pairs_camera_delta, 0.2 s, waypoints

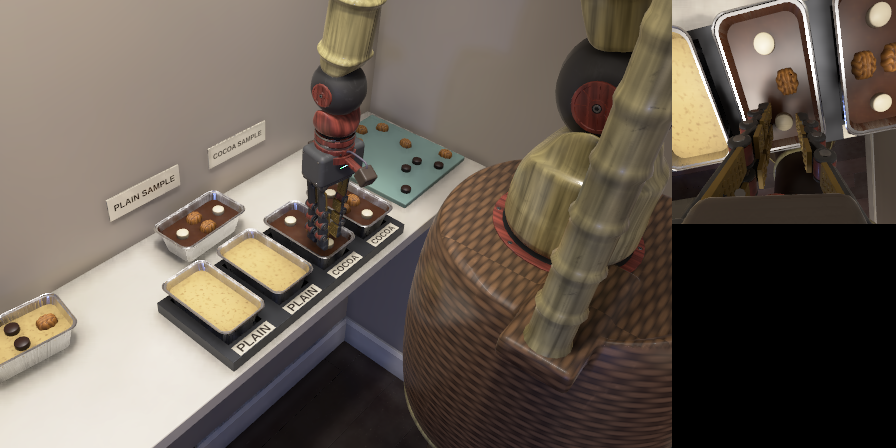R -15 11 1116, -7 76 65, 76 -38 53, 26. Base. Camera 796, 7 -77 -64

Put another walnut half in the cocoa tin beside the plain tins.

position x=+5 y=-31 z=-11 rotation rx=-0.2 ry=+0.5 rz=+0.1 | base forward=+0 left=+0 turn_left=+0.0
